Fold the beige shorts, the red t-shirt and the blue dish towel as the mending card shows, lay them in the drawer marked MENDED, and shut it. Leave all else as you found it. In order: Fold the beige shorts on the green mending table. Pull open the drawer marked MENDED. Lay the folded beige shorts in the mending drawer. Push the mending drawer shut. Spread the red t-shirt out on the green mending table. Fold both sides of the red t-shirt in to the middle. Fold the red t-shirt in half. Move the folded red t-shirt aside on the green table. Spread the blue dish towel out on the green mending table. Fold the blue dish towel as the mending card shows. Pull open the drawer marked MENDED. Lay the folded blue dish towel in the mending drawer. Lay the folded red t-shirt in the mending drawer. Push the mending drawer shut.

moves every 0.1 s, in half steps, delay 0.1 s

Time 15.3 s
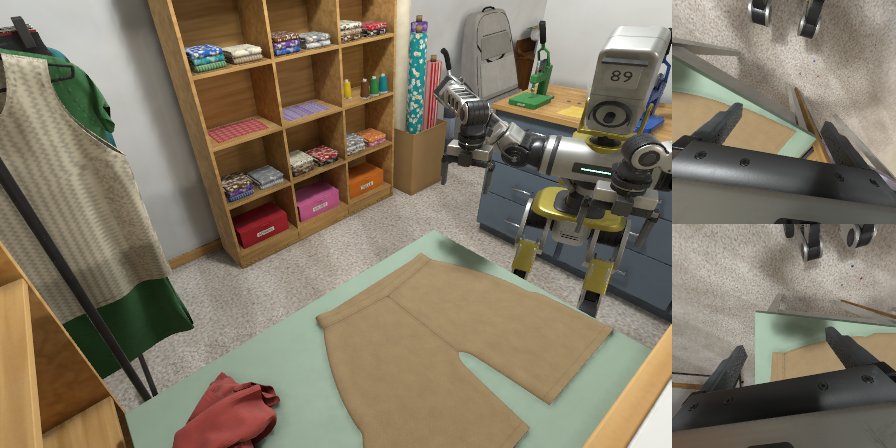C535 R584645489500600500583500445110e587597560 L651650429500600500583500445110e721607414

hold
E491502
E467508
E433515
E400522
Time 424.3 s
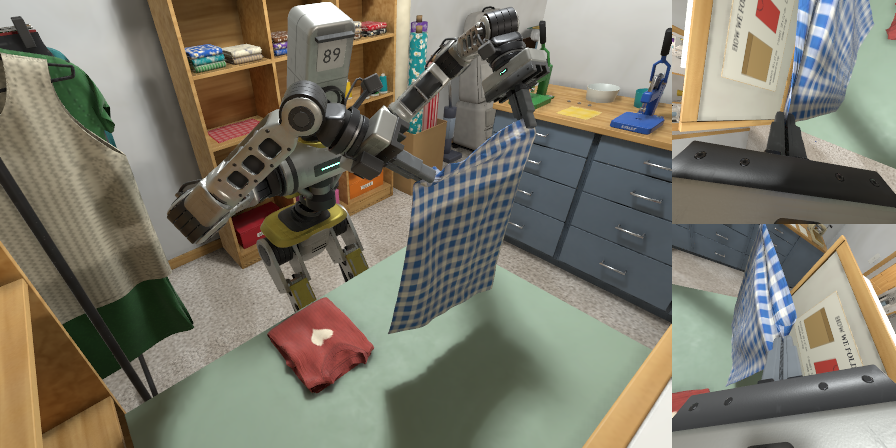C535 R532576381583555501545433441002e433593392 L587576423513571431455567559002e579564528

hold
hold
hold
hold
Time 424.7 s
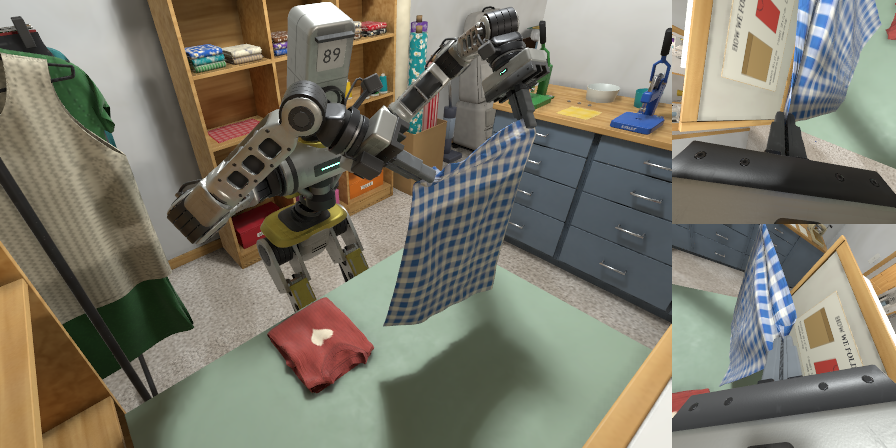C535 R532576381583555501545433441002e433593392 L587576423513571431455567559002e579564528

hold
hold
hold
hold
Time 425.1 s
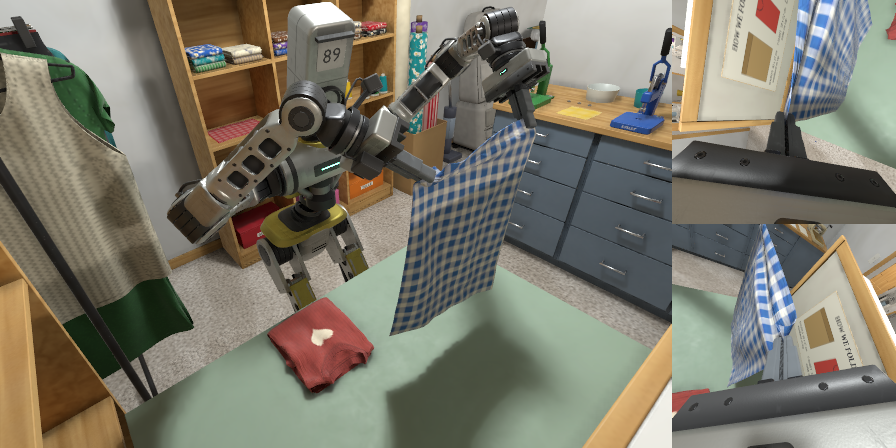C535 R532576381583555501545433441002e433593392 L587576423513571431455567559002e579564528

hold
hold
hold
hold
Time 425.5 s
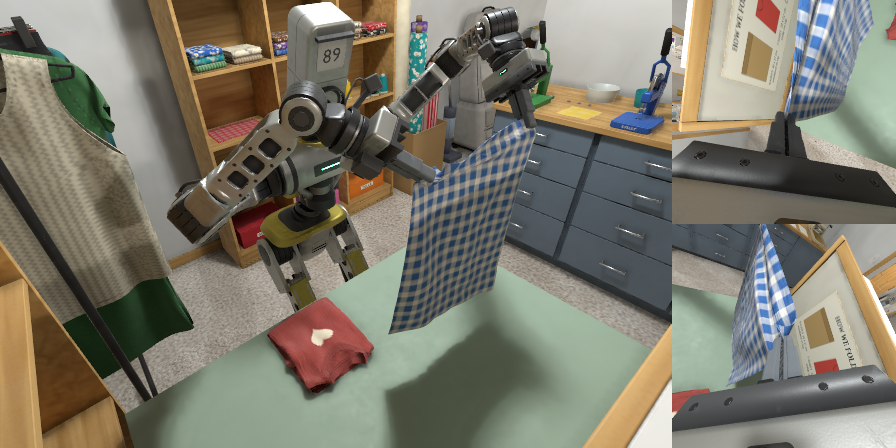C535 R532576381583555501545433441002e433593392 L587576423513571431455567559002e579564528

hold
hold
hold
hold
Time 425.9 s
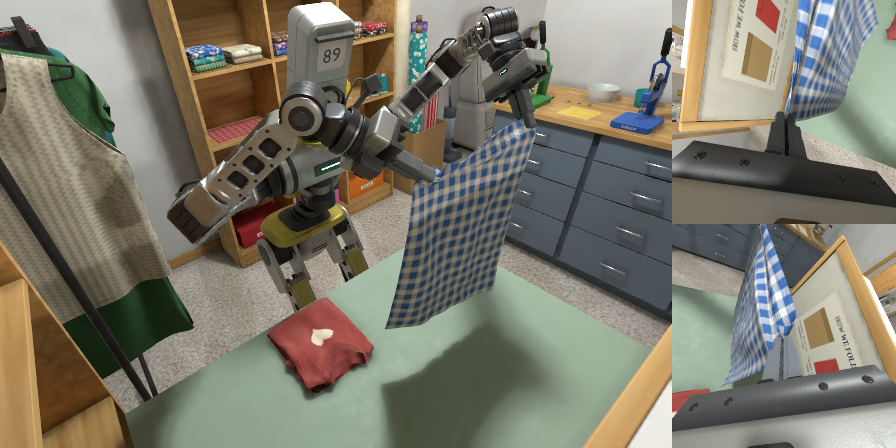C535 R532576381583555501545433441002e433593392 L587576423513571431455567559002e579564528

hold
hold
hold
hold
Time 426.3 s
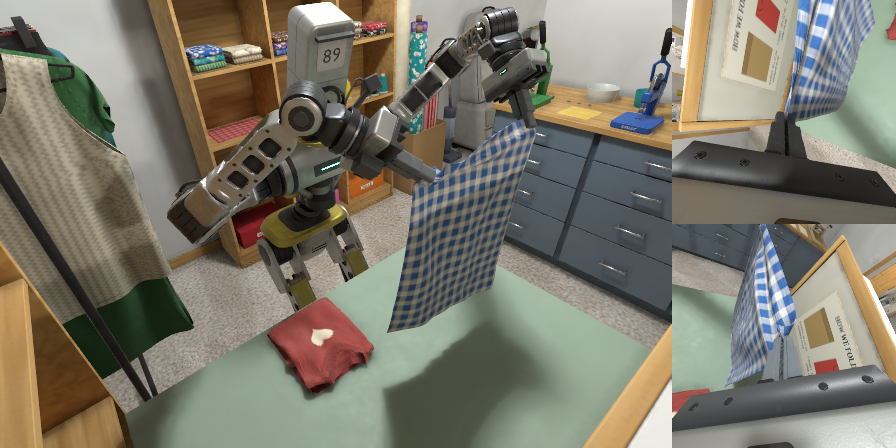C535 R532576381583555501545433441002e433593392 L587576423513571431455567559002e579564528

hold
hold
hold
hold
hold
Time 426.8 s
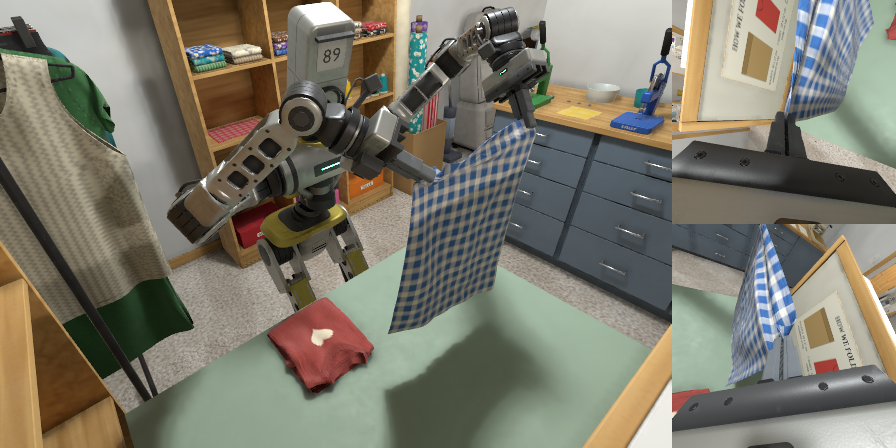C535 R532576381583555501545433441002e433593392 L587576423513571431455567559002e579564528

hold
R503502495505496496500 L505504496503498499500
R508506491511490490500 L511506493504498500500
R510510487514488490500 L514510490504498500500
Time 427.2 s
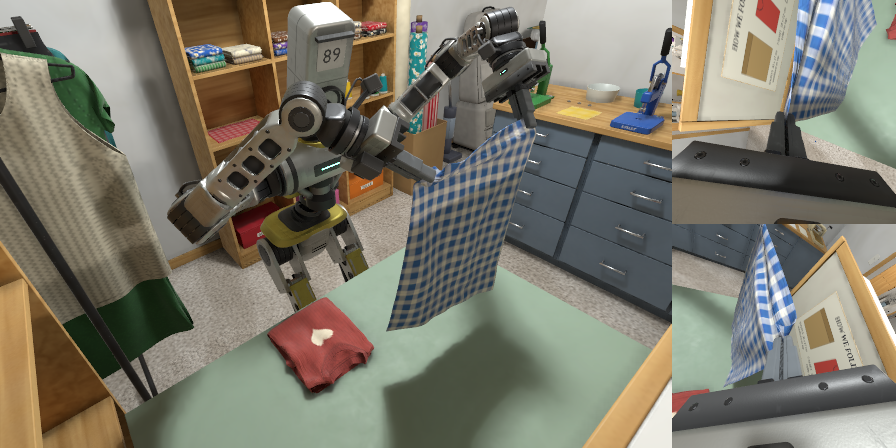C535 R532576381584554504545434440002e433595392 L588576423514572432454566560002e578564527

R510510487514488490500 L514510490504498500500
R509506489514488490500 L512508491504498500500
R508508486512488491500 L512508491504500500500
R508508486512486491500 L512508491506500501500
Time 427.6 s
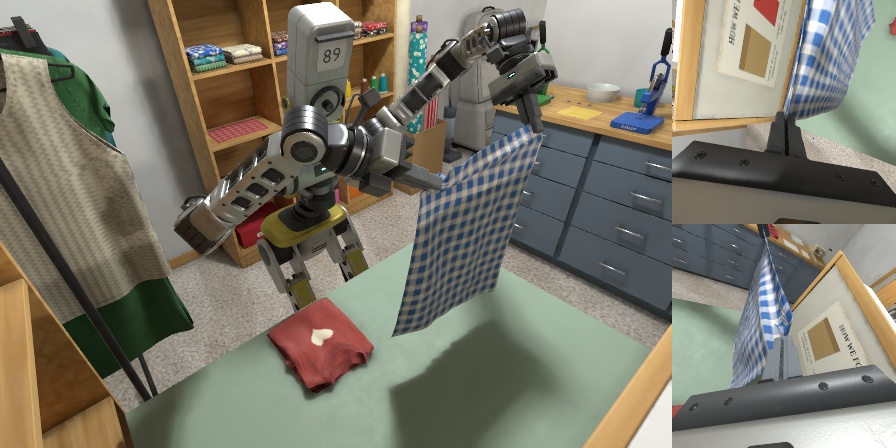C535 R535578378587546517546436438002e436599390 L591578421514574434453564561002e579564523

R510510487514486490500 L512508491506498501500
R507510488514488490500 L512508491504498500500
R507508488512488491500 L512508491504498500500
R509506489512488491500 L514508492504498500500
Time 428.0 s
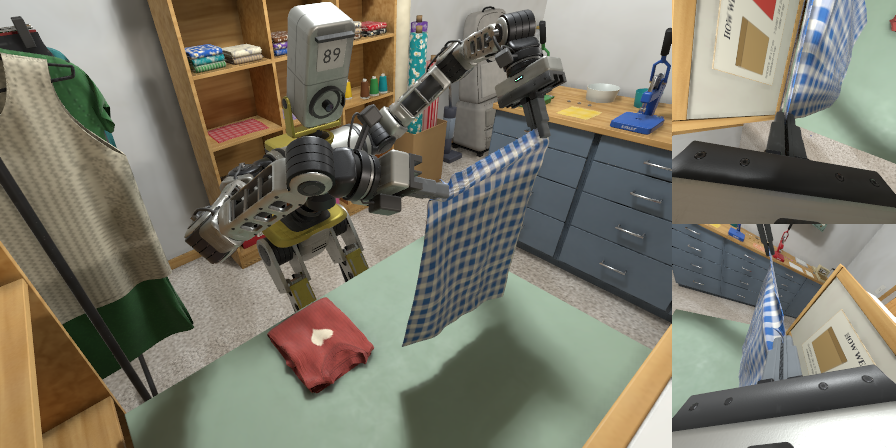C535 R536580376588538528547439436002e439603390 L593580419513576437452561563002e578565520

R508508486514488490500 L514508492506498499500
R508510486514488490500 L515508491506498499500
R507508488512490491500 L512508491504498500500
R504504493508494495500 L508504495
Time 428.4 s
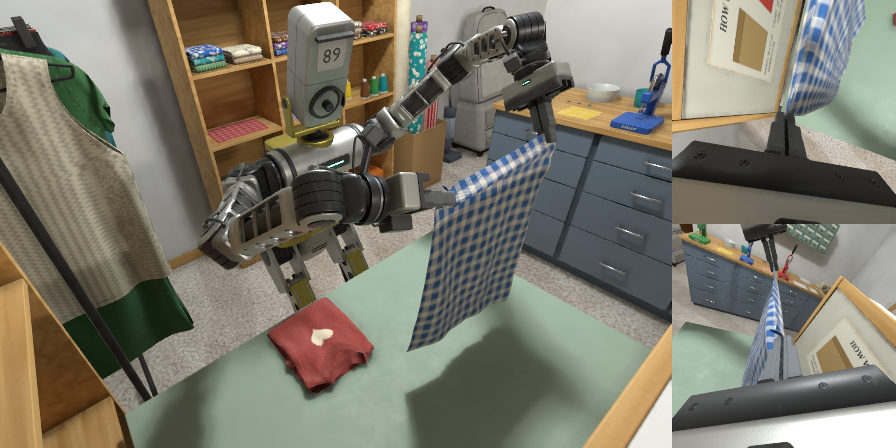C535 R539582373587527541549442435002e445607389 L596582416514579440451558565002e578565515

hold
hold
R498500499 L502500501
hold
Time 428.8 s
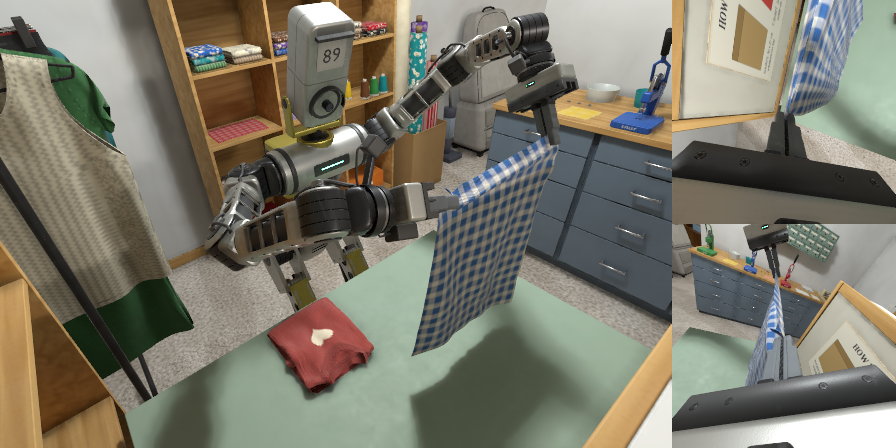C535 R539582373587525543549442435002e446607389 L596582416514579441451558565002e578565515

hold
hold
hold
hold
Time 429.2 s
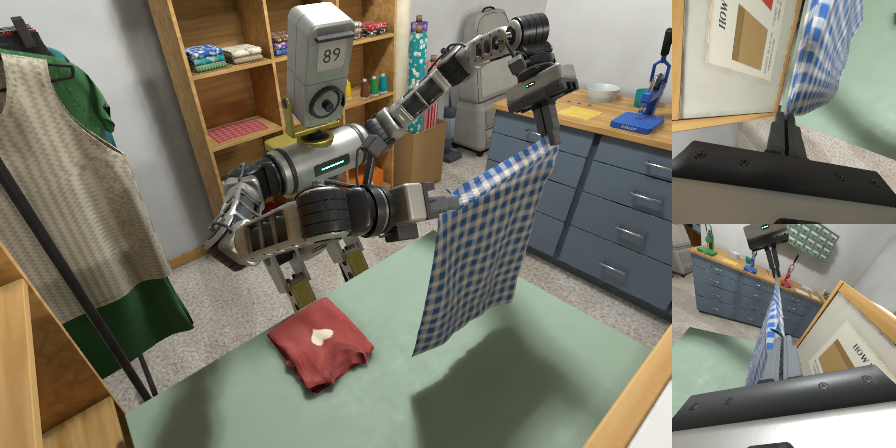C535 R539582373587525543549442435002e446607389 L596582416514579441451558565002e578565515

hold
hold
hold
hold
